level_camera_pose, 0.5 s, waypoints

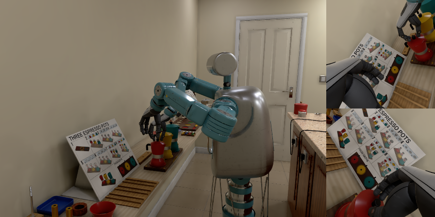R -29 383 1395, -2 100 -2, -100 -2 -4, 24, tips 15 27 125, 24 66 126, 6 66 126. L -52 289 1131, 0 100 0, 67 0 -74, 70, tips 15 -4 124, 24 -90 126, 6 -89 125. Base. Camera 551, 0 16 99, 100 0 0
R493596599498600498400498496024t500500500i500500500m500500500 L487572533500600500567500426070t500500500i500500500m500500500 B500500500

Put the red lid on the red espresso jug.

R502585619498600498400498496070t500477500i499523500m500523500
